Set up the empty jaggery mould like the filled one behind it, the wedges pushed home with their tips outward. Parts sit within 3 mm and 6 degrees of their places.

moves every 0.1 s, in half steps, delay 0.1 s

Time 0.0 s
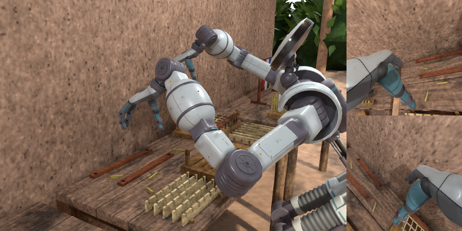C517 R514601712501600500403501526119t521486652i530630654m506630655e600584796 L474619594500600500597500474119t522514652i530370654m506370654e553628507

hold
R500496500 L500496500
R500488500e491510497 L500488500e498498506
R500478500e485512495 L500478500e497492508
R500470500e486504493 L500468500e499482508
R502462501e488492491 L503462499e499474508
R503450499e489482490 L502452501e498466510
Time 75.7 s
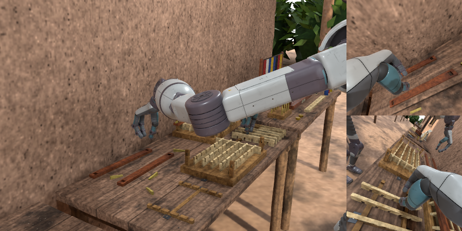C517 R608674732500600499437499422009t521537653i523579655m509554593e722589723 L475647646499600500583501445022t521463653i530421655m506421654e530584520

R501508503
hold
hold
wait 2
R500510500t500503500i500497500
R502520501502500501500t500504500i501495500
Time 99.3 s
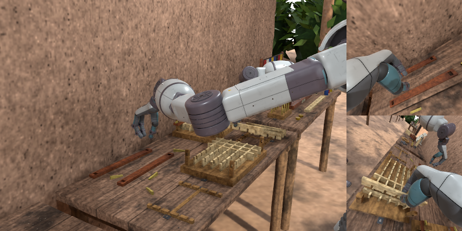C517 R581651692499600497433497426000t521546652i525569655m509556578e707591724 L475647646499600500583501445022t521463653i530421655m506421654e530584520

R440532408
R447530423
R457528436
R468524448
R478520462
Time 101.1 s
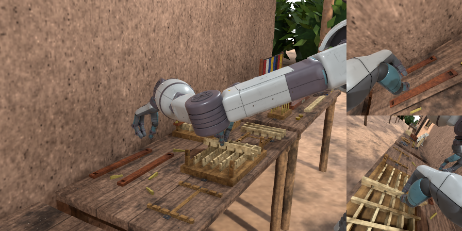C517 R563665664499600496434496425000t521546652i525569655m509556578e687605716 L475647646499600500583501445022t521463653i530421655m506421654e530584520

R500522500
R500526500
R501526498
R500524500t503515495
R500522500
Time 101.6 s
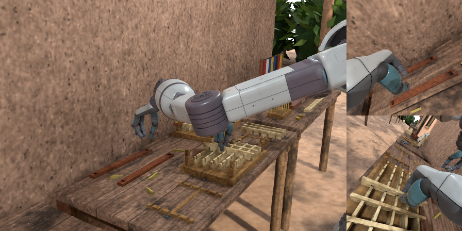C517 R563671664499600495434496425000t521546652i525569655m509556578e687607714 L475647646499600500583501445022t521463653i530421655m506421654e530584520

R500522500
R500518500
R500514500
hold
hold
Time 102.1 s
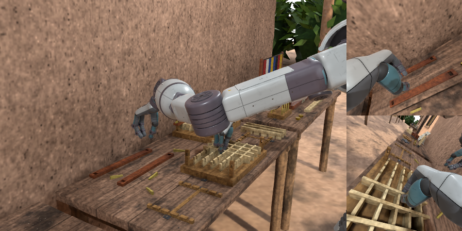C517 R563675664499600496434496425000t521546652i525568654m509556578e687609713 L475647646499600500583501445022t521463653i530421655m506421654e529584520

hold
Rt503511497i502489496
Rt501504499i501496499
Rt500499500i500501500
hold
Rt500499500i500501500
hold
Rt500497500i499503500
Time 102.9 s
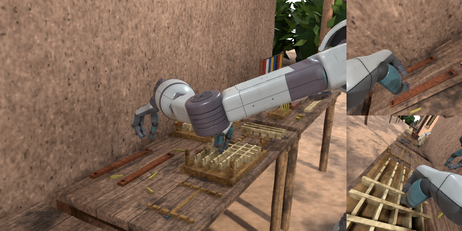C517 R563676664499600496434496425000t521544653i525571655m509556578e687609713 L475647646499600500583501445022t521463653i530421655m506421654e530584520

Rt500493500i498508500m500499503
Rt501493500i499508500m500500505
Rt500496500m500497507
Rm500499508
Rm500501505
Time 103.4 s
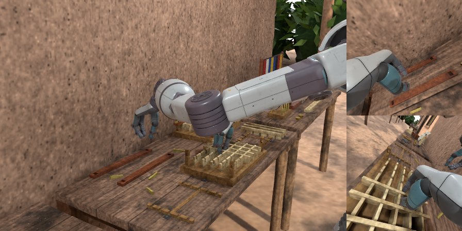C517 R563676664499600496434496425008t521537653i523579655m509553585e687609713 L475647646499600500583501445022t521463653i530421655m506421654e529584520

Rm500501505
R500498500
R500494500m500500503
R500478500m500500502e499486508
R501464503
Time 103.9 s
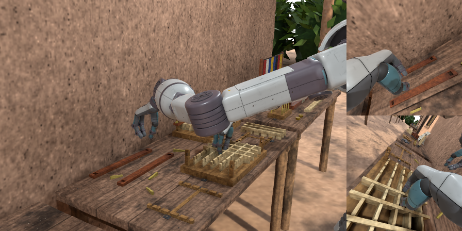C517 R563675664499600496434496425009t521537653i523579655m509554592e687609713 L475647646499600500583501445022t521463653i530421655m506421654e530584520

R507456511
R515462523
R524476539
R535490555
R549500575501498498500
